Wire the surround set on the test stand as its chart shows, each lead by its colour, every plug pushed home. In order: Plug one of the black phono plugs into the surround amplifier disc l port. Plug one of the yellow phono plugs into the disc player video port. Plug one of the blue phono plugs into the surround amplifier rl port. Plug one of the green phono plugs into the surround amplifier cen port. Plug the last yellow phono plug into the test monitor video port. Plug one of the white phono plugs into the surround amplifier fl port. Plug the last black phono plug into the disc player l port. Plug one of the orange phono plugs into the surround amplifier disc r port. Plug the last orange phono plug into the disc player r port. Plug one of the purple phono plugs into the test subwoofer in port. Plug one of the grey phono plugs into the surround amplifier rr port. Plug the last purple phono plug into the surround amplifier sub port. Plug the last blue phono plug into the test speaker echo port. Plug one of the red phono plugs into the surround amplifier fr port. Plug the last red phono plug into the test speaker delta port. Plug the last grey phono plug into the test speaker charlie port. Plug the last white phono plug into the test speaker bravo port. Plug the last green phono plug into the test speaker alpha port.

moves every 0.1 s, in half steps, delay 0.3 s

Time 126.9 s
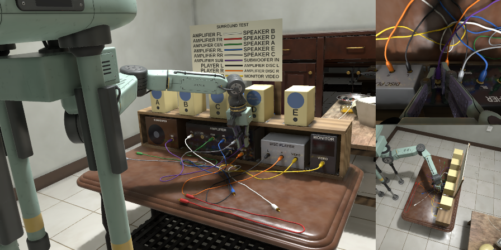C516 R541610569513597520416500555010e445538543

R508498516
R507498514
R507498514
R508498516
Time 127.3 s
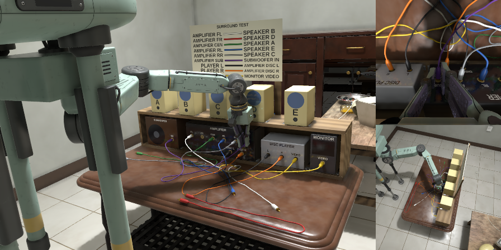C516 R542610571512597519417500555010e446538543

R498500501504500498500
hold
hold
hold
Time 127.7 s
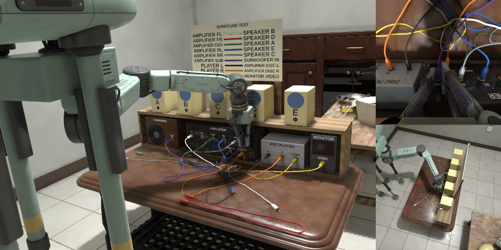C516 R543610571512598519417500555010e447539543

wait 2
R498498501502498499513
hold
R498498501502500499500
hold
